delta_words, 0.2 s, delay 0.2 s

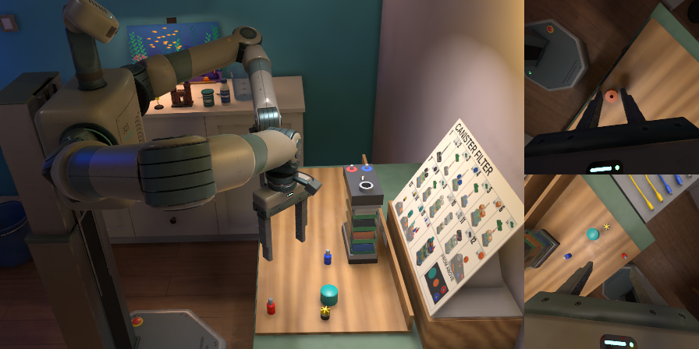R 11 729 881, 0 100 0, -78 0 -62, 88. L -17 891 1349, 0 100 0, 73 0 69, 42. Base. Camera 1720, -3 52 85, 100 5 0

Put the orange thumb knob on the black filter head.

R right 0 L right 0 cw 1 close 16 B500500500
